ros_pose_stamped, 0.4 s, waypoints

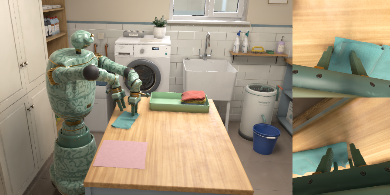R 453 -38 35, 31 2 -95, -6 100 0, 42. L 542 -43 17, -1 -5 -100, 5 -100 5, 42. Base. Camera 1207 -1594 778, -33 87 -36, 93 36 1
right_pose: {position: {x: 0.4532, y: -0.0378, z: 0.0349}, orientation: {x: -0.031, y: 0.987, z: 0.005, w: 0.157}}
right_gripper: {position: 0.0417}
left_pose: {position: {x: 0.5421, y: -0.0434, z: 0.0169}, orientation: {x: 0.999, y: 0.025, z: -0.004, w: 0.023}}
left_gripper: {position: 0.0418}
base: {forward: 0.0000, left: 0.0000, turn_left: 0.000}

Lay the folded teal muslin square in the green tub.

right_pose: {position: {x: 0.4532, y: -0.0378, z: 0.0348}, orientation: {x: -0.032, y: 0.987, z: 0.006, w: 0.156}}
left_pose: {position: {x: 0.5423, y: -0.0433, z: 0.0109}, orientation: {x: 0.999, y: 0.025, z: -0.003, w: 0.024}}
base: {forward: 0.0000, left: 0.0003, turn_left: 0.000}
